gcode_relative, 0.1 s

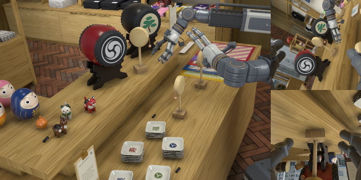R 688 -438 894, 70 6 -71, -10 100 0, 82, tips 0 -50 146, 12 50 146, -12 49 146. L 664 -39 1083, -1 -100 0, -44 0 -90, 113, tips 0 65 145, 12 -64 147, -12 -64 147. Camera 1162 960 1535, -21 -85 -49, -96 28 -8

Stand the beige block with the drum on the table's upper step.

T1 G91 G1 X-0.6 Y-0.1 Z0.1 A0.0 B0.0 C0.0 S82.3
T2 G91 G1 X0.0 Y0.0 Z0.0 A0.0 B0.0 C0.0 S113.2
